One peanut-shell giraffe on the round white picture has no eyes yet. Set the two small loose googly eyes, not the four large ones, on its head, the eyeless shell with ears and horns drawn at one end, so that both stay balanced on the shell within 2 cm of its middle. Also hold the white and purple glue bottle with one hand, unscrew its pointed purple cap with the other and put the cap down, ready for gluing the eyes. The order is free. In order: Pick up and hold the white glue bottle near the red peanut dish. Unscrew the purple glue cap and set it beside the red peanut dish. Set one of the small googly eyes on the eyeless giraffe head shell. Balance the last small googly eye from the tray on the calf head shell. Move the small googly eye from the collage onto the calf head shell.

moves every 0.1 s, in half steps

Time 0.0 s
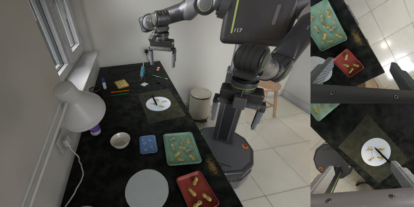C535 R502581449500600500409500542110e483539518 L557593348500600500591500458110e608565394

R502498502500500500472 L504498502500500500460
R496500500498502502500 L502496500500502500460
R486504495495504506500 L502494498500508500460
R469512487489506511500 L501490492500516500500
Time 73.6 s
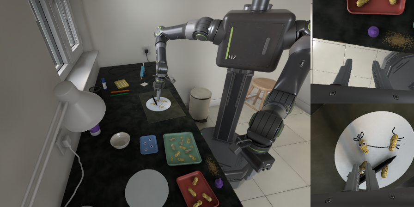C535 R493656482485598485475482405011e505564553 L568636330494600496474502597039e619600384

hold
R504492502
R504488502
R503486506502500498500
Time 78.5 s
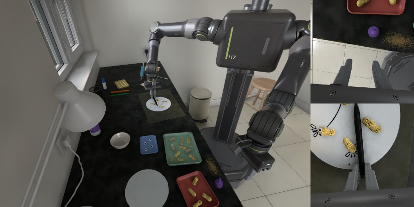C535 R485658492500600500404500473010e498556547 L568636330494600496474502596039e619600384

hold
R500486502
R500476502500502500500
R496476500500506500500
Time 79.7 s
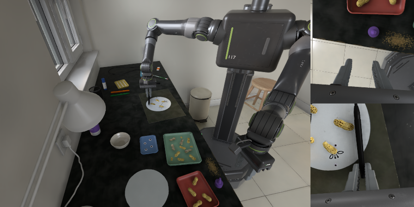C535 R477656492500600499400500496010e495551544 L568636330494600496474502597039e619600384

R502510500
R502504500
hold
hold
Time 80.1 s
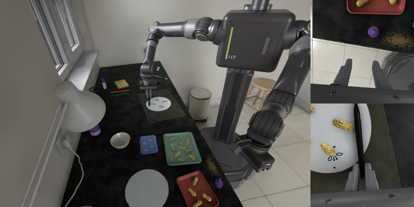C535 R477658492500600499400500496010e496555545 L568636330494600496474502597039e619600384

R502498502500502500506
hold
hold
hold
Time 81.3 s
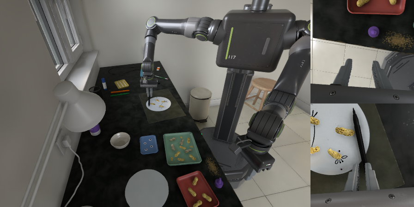C535 R479653489500600500401500512011e493548541 L568636330494600496474502596039e619600384

R520498480500536500500
R520498480500536500500
R520498480500534500500
R520498480500534500500
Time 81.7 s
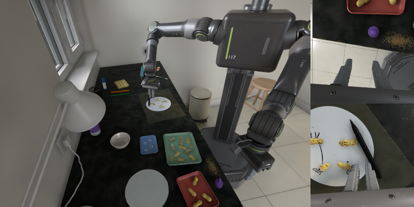C535 R483653484500600500408500538011e495556543 L568636330494600496474502597039e619600384

R520498480500536500500
R520498482500534500500
R518498484500530500500
R513500487498522500500
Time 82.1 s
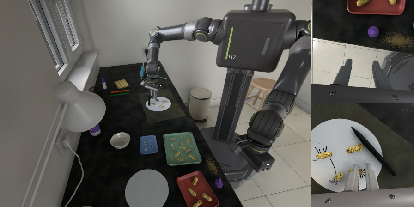C535 R487653480500600500420500561011e497564544 L568636330494600496474502596039e619600384

R511502493498514500500
hold
hold
R502498500
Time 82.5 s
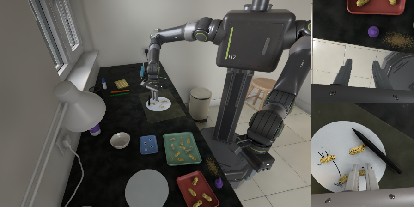C535 R488654479500600499424500565011e498566544 L568636330494600496474502596039e619600384

hold
R502500500
R502506502502500500500
R502510504
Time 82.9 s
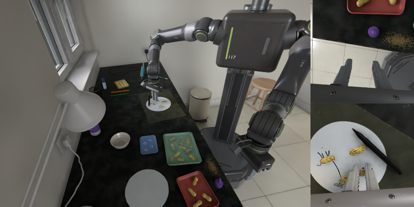C535 R488654479500600500424500565011e499568544 L568636330494600496474502597039e619600384

R502510504
R502508502500502502500
R502508500
R502508500
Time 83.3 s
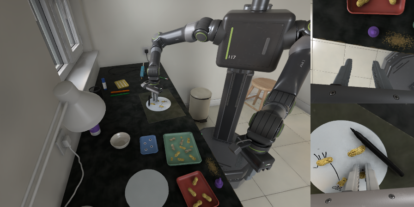C535 R488657479500600500425500566011e501573545 L568636330494600496474502597039e619600384

hold
hold
hold
R502498502500500500497
hold
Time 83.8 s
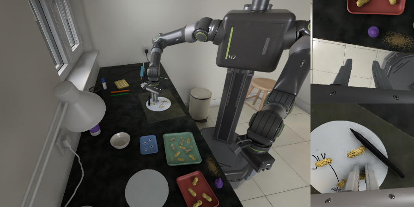C535 R488658479500600500425500566011e501574545 L568636330494600496474502597039e619600384

hold
hold
R502498500500500500497
hold
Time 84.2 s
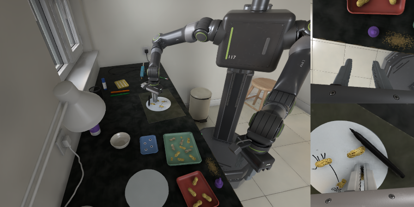C535 R488658479500600500425500566005e501574545 L568636330494600496474502596039e619600384

hold
R502486502
R502474502
R502478502500508500500
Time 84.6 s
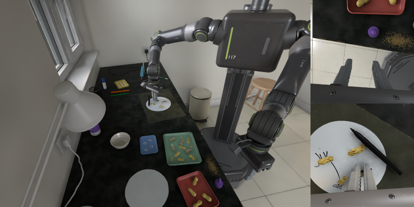C535 R488655479500600500425500567005e499570545 L568636330494600496474502597039e619600384

R504488504500518500500
R503494506500526500500
R502496504500520500500
hold
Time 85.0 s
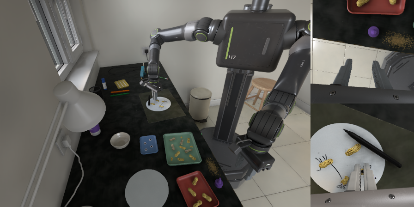C535 R488654480500600501436500577005e498566544 L568636330494600496474502596039e619600384

hold
R502498502500504500500
R504498502500510500500
R504496504500518500500
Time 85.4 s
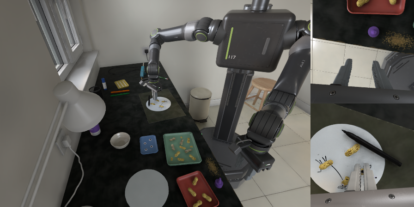C535 R488654480500600501440500580005e498566544 L568636330494600496474502597039e619600384

R501496506500526500500
R501496506500532500500
R503496506500534500500
R503496506500534502500
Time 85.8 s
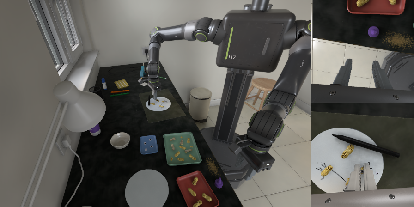C535 R488654481500600501462500592005e497563544 L568636330494600496474502597039e619600384

R501496506500534502500
R501496506500534500500
R501496506500534500500
R503496506500534500500
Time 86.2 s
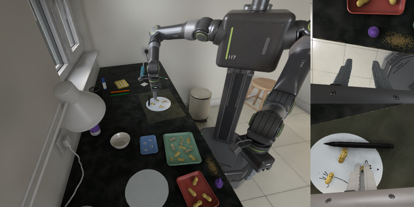C535 R488653482500600501487499599005e497561544 L568636330494600496474502596039e619600384

R503496506498534500500
R501496506498534500500
R501496506500534500500
R503496506500534500500
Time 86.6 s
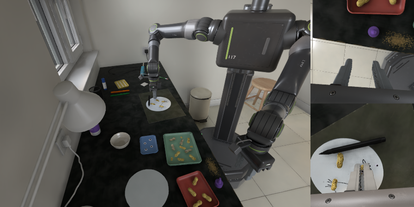C535 R488653483500600500514500599005e496558544 L568636330494600496474502596039e619600384

R503496506500534500500
R501496506500534500500
R501496506500534502500
R503496506500534502500
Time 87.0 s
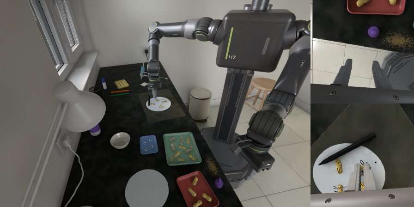C535 R488653484500600500540500592005e495556544 L568636330494600496474502596039e619600384

R503496506500534500500
R502496504500532500500
R502496504500528500500
R502496504500520500500
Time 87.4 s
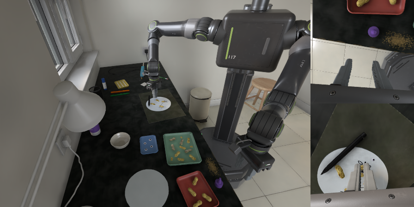C535 R488652485500600500560500580005e495554544 L568636330494600496474502596039e619600384

R502496504500512500500
R502498504500506500500
hold
hold
hold
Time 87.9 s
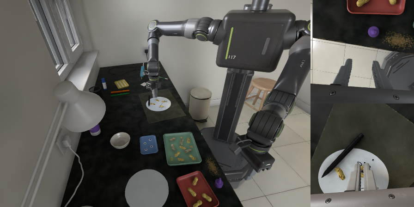C535 R488652486500600500563500578005e495553544 L568636330494600496474502596039e619600384

R504498498498502504500
R506498497495504508500
R510500497493506513500
R512502497490508517500
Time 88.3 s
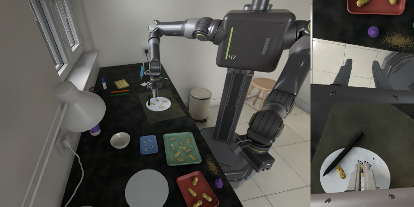C535 R489653485495600497565506576005e496554545 L568636330494600496474502597039e619600384

R510502497493506513500
R504498498495504508500
hold
R502498500500500500500
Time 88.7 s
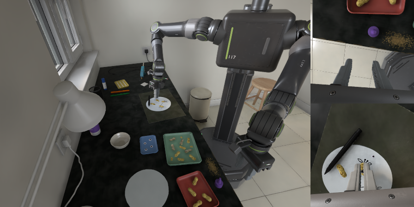C535 R490653484488599493567513573005e499556548 L568636330494600496474502596039e619600384

hold
hold
R504498500498502504500
R506500499495502508500
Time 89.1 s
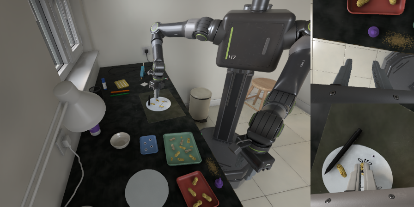C535 R490653484488599493567513573005e499557548 L568636330494600496474502596039e619600384

R508504499495504510500
R508506499495504510500
R506506499
R502508500498502504500
